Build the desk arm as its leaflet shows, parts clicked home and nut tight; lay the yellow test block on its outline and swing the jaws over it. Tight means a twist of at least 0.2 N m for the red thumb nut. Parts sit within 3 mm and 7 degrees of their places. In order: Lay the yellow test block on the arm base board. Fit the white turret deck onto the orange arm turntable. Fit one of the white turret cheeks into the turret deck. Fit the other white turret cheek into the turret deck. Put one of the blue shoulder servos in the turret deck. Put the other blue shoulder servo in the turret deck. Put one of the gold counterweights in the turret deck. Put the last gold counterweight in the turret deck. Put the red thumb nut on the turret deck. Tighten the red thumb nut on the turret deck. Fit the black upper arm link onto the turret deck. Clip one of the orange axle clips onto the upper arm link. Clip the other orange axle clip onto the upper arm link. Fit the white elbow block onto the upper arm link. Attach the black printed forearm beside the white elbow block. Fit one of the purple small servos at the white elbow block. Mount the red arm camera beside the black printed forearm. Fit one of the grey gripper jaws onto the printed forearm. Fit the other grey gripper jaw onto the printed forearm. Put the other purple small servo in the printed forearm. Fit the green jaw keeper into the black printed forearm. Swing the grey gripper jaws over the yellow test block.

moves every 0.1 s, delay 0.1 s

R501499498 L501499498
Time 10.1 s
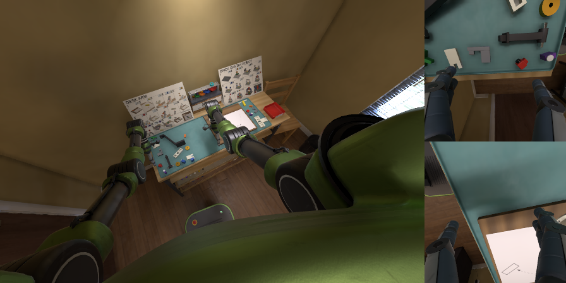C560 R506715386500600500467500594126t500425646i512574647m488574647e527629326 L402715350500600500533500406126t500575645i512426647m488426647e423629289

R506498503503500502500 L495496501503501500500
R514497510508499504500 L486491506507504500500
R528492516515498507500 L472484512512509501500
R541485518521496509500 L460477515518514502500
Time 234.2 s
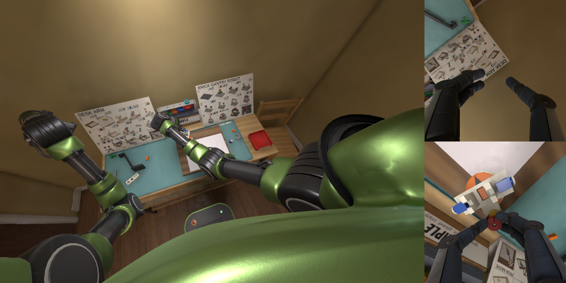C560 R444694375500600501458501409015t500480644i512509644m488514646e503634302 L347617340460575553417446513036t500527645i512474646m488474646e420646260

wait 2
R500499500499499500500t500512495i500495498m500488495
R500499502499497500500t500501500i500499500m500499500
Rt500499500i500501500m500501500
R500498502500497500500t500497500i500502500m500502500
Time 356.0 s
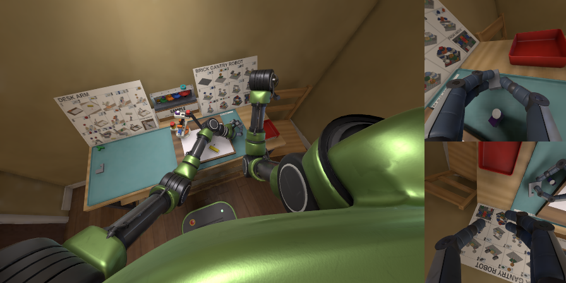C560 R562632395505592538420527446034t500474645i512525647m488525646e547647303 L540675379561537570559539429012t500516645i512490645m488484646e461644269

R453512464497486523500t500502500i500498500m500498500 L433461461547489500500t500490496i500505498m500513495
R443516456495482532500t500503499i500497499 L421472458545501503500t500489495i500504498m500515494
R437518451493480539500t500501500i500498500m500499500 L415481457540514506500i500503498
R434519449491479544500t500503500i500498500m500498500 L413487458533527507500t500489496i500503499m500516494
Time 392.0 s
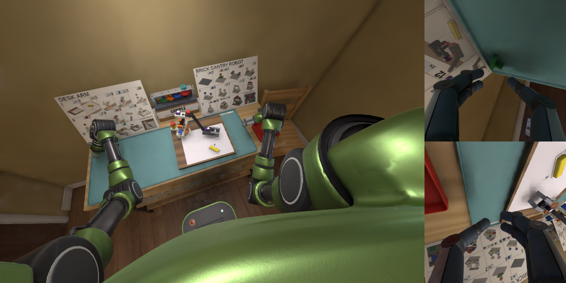C560 R550664377447580528421466449017t500482645i512517646m488516646e551655278 L337678345433570525497531405040t500529646i512472647m488472646e419640272

hold
L500500499t500498500i500502500m500502500
L498503500t500496499
L494507502t500498500m500502500
L491512504500499500500t500497500i500502500m500502500
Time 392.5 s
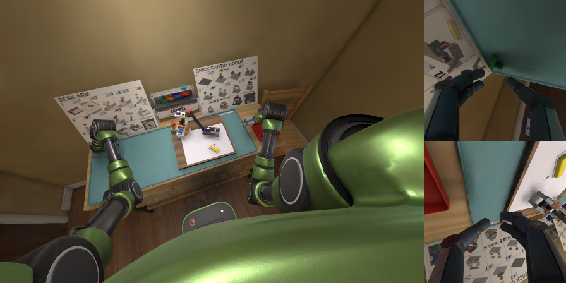C560 R550664377448581528421466449017t500482645i512517646m488516646e551655278 L337679345433570525497531405035t500526645i512474646m488473646e418640273

L488515505t500501500i500500501m500501500
L489515505t500501500i500499500
L491513504i500499500
L494508502
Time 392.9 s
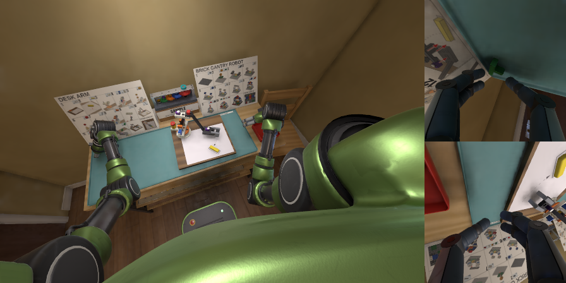C560 R550664377448581528421466449017t500482645i512517646m488516646e551655278 L333684346433570524498531405035t500527645i512474647m488474646e416638275

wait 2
L500500499
hold
Lt500495500i500505500m500508500
Lm500510500
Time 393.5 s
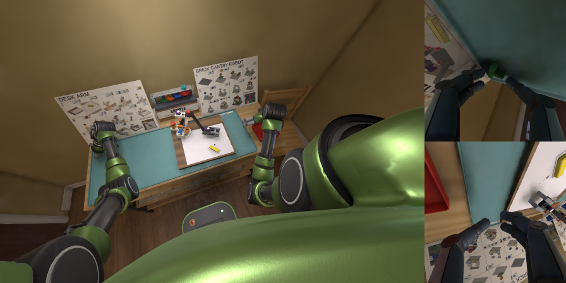C560 R550664377448581528421466449017t500482645i512517646m488516646e551655278 L333685347433570525498531405035t500527645i512474647m488474646e415637276

Lt500495500i500505500m500504500
Lt500495500i500505500m500504500
Lt500495500i500505500
Lt500498499i500502499
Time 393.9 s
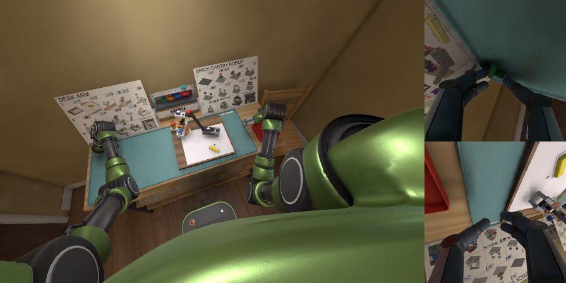C560 R550664377448581528421466449017t500482645i512517646m488516646e551655278 L333685347433570525498531405022t500520645i512480647m488482646e415637276

Lt500497498i500503498m500503499
hold
Lt500496499i500505499m500503499
hold
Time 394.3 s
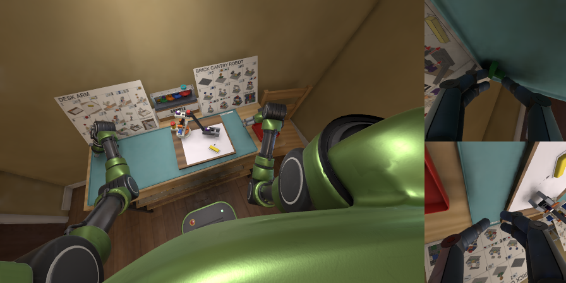C560 R550664377448581528421466449017t500482645i512517646m488516646e551655278 L333685347433570525498531405019t500519644i512480646m488485646e415637276

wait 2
Lm500501500
hold
Li500506498
L502499497
L504499493
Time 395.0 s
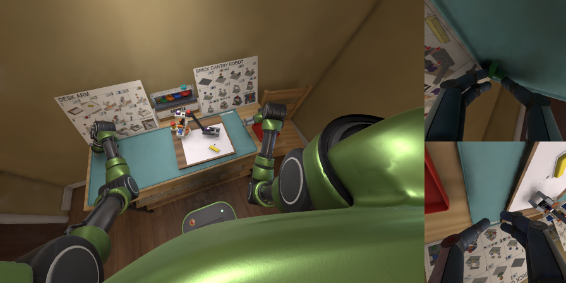C560 R550664377448581528421466449017t500482645i512517646m488516646e551655278 L333685347433570525498531405018t500519645i512480647m488487645e415637276

L504499491
hold
L502499495t500498500i500503500
Lt500499500i500500501
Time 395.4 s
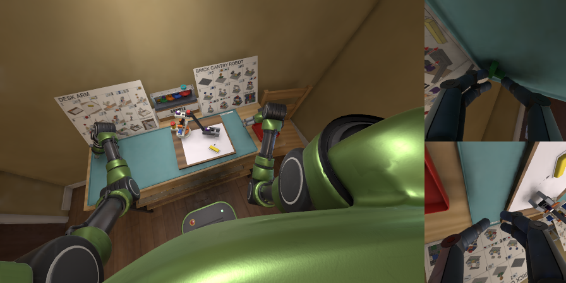C560 R550664377448581528421466449017t500482645i512517646m488516646e551655278 L333685345433570525497531405018t500519645i512481646m488487645e416639274

Lt500502500i500498500m500498500
Lt500503500i500497499m500497500
Lt500504500i500496499m500495500
Li500497500m500494500
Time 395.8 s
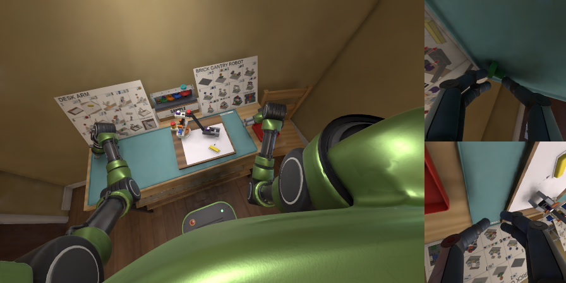C560 R550664377448581528421466449017t500482645i512517646m488516646e551655278 L334685345433570525498531405022t500521645i512478646m488485645e417639274

Lt500503500i500499500m500493501
Lm500494501
hold
hold
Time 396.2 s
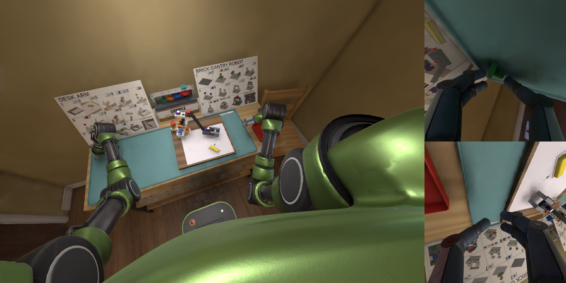C560 R550664377448581528421466449017t500482645i512517646m488516646e551655278 L334685345433570525498531405030t500524645i512476646m488477646e417639274

R496489498500497500500 L505492497
R490475497501494500500 L509486495502499500500t500501500
R482454495502488500500 L510484495510493499500
R475439493503482500500t500497500i500503500m500503500 L507487496518485498500
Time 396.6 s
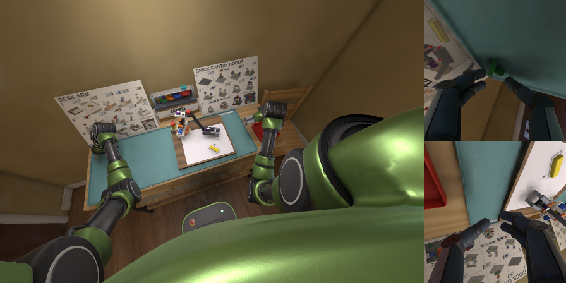C560 R548659376446580526423467445017t500482645i512517646m488516646e552654280 L336682344432569525499534406031t500525645i512476646m488477646e418640272

R466429491505477500500 L504490497525477497500
R457427489505473500500t500495500i500504500m500505500 L502492498529472496500i500499500m500498500
R445435486506469500500t500495500i500505500m500506500 L500493499531469495500
R434447483506467500500 L499493500532466494500t500501500i500498500
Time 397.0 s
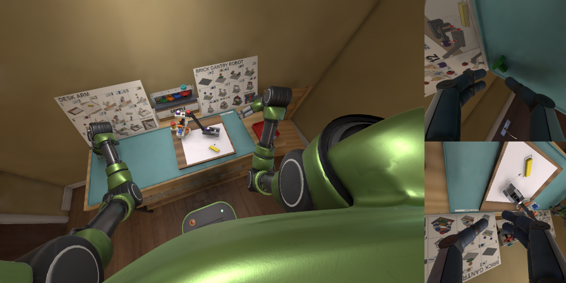C560 R536637374441580516440471425026t500478645i512521647m488521646e552651293 L336679344428564526524558422032t500525645i512476646m488476646e418642270

R425462480506465500500t500494500i500507500m500507500 L499493501532463492500i500499500
R418475478507464501500i500505500m500505500 L499493501532460490500t500502500i500499500m500499500
R415484477507464501500t500492500i500508500m500508500 L498493501532457487500i500499500
R413490477507463501500t500496500i500504500m500504500 L497493501531454484500i500498500m500498500
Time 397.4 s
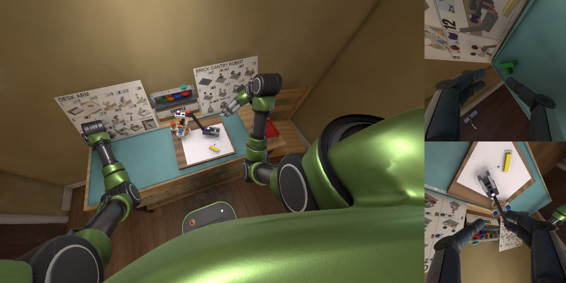C560 R512627367439579499472477407040t500471645i512528647m488528646e546648301 L336678344425564517555575462035t500527645i512474646m488475646e416641270

R412492477507464501500t500492500i500508500m500508500 L497493502530451481500
R411494478507465501500t500496500i500504500m500504500 L497492502529450478500t500501500
R411499478506466501500t500494500i500506500m500506500 L496492502527449476500i500499500m500499500
R412506478506467501500 L496491502525450473500t500502500i500499500m500499500
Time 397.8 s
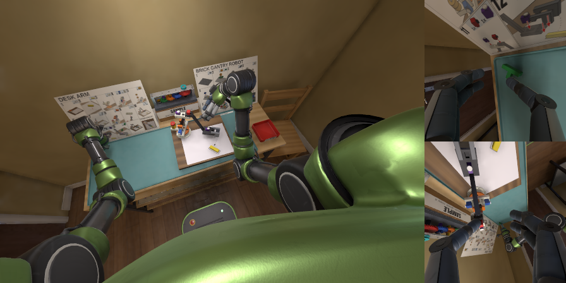C560 R485625360443580482509484402053t500464645i512534647m488534646e535646303 L335676345435576501574564520038t500528645i512473646m488473646e410637273

R417520478505470501500 L496492501522451471500t500501500
R424534479505473501500 L495491501520454470500
R437542481504478501500 L495491501517457469500
R451543484504483501500 L495492501516460468500
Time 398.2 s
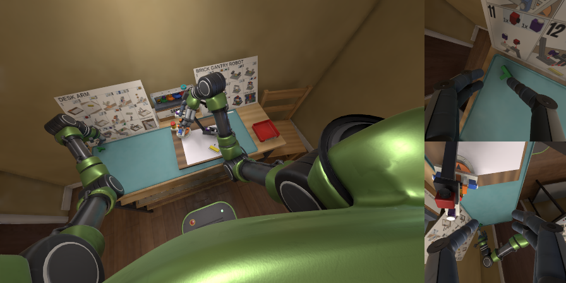C560 R463631355450581470535488407058t500462645i512537647m488537646e529645302 L334675345459591493569535563039t500529645i512472647m488472646e404632274

R466539486 L495494501514463469500
R478532488 L494499501512468471500
R488522492501498501500 L496507500508478479500
R495512495 L498516500
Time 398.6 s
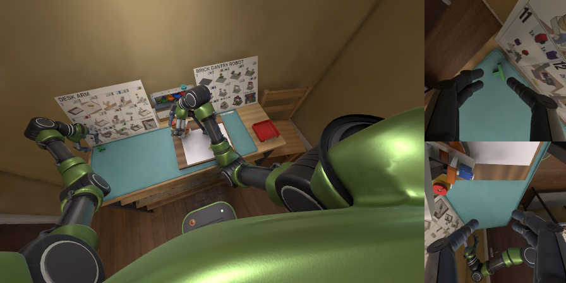C560 R452644350453582467546491412058t500462645i512537647m488537646e527647296 L333674346496600498543503590039t500529645i512472647m488472646e393625274

L501515499502495495500
L501510499
hold
hold
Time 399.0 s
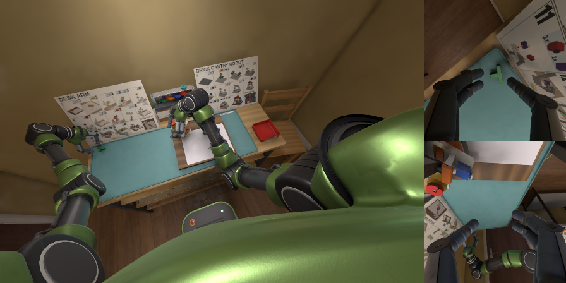C560 R451645350453582467547491412058t500462645i512537647m488537646e527648295 L333678346500600500539500592039t500529645i512472647m488472646e392625273

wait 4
R502499500 L502498500
hold
hold
L502504500t500498500i500502500m500501500
L502509501500501500500t500493499i500505499m500505499
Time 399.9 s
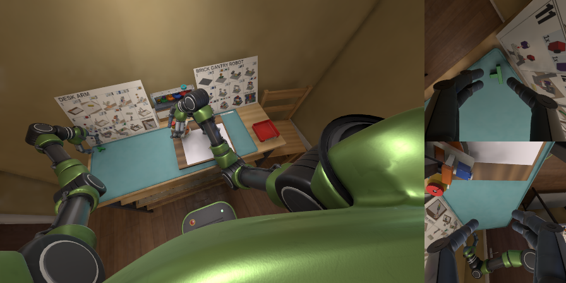C560 R451645350453582467547491412058t500462645i512537647m488537646e527648295 L333678346500600500539500592039t500529645i512472647m488472646e392625273

L503515501t500498500i500502500m500502500
L502519501t500492498i500507499m500507499
L502519500t500502501i500499501m500499501
L502516499t500503501
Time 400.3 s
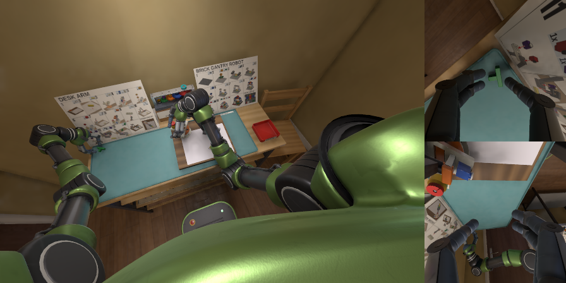C560 R451645350453582467547491412058t500462645i512537647m488537646e527648295 L333683346500600500540500592028t500523644i512477646m488477646e392624274

L502510499
Li500498500
hold
hold
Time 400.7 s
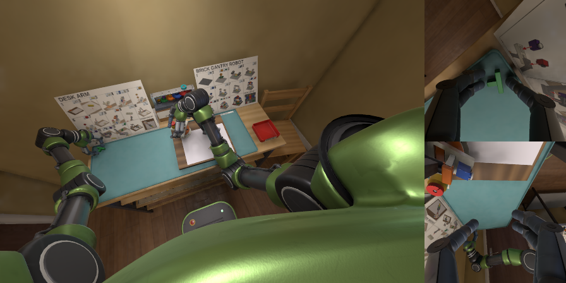C560 R451645350453582467547491412058t500462645i512537647m488537646e527648295 L333687346500600500540500592035t500527646i512474647m488474647e392624274

hold
Lt500495500i500505500m500506500
hold
Lt500495500i500505500m500506500
Lt500495500i500505500m500505500
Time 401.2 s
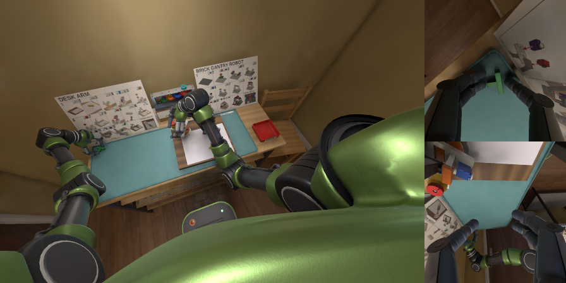C560 R451645350453582467547491412058t500462645i512537647m488537646e527648295 L333687346500600500540500592027t500523646i512478647m488479647e392624274

Lt500499500i500501500m500501500
Lt500494498i500505499m500505498
Lt500488495i500508497m500510496
Lt500484494i500511496m500513495
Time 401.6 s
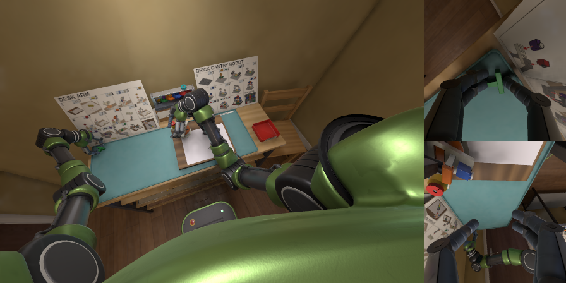C560 R451645350453582467547491412058t500462645i512537647m488537646e527648295 L333687346500600500540500592022t500521645i512481647m488481647e392624274

Lt500487495m500514495
Li500506498m500517494
Lt500489496m500518494
hold
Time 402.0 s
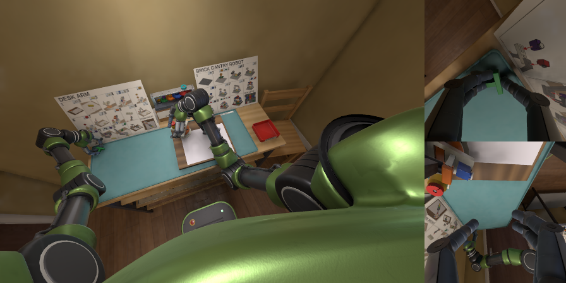C560 R451645350453582467547491412058t500462645i512537647m488537646e527648295 L333687346500600500540500592015t500516644i512489644m488480647e392624274

hold
R515499498501503494500 L501490499
R530499496503506487500 L504481499501501500500
R544502494504511480500 L515477499502503498500
R549506492504514477500 L531477498505505497500
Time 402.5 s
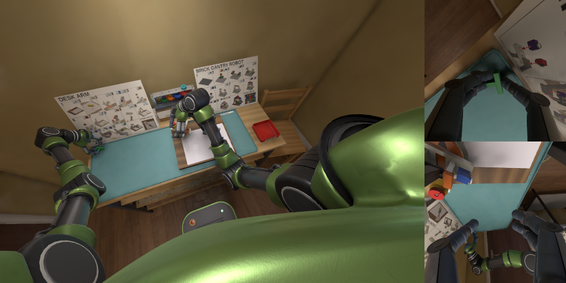C560 R456645350458586470543489410058t500462645i512537647m488537646e528648294 L334684346500600500540500592014t500516644i512490644m488480647e393625273

R536514491503512482500 L552481498508509494500
R520520491 L570483497511513491500
R507518493 L583485497514516489500
R502512496 L590486497517519487500
